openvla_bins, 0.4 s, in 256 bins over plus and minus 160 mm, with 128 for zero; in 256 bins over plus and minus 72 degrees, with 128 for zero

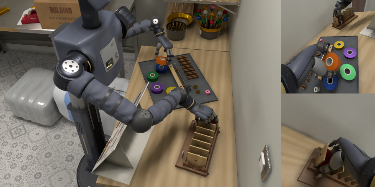R 334 140 1388, 30 72 63, 88 5 -47, 58, tips 14 -3 124, 15 95 125, 6 44 67, -10 41 59, -22 40 53. L 135 -215 1691, -13 87 48, -76 -40 51, 70, tips 15 -4 125, 24 -89 125, 6 -89 125, -10 -41 56, -22 -42 51. Base. Camera 1170, -4 -72 -69

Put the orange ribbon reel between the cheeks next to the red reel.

125 82 94 130 128 125 162 129 127 128 128 129 128 128 127 132 128 127 132 128 127 132 180 139 56 110 95 120 148 128 128 128 128 128 128 128 128 128 127 127 128 128 128 128 128 128 128
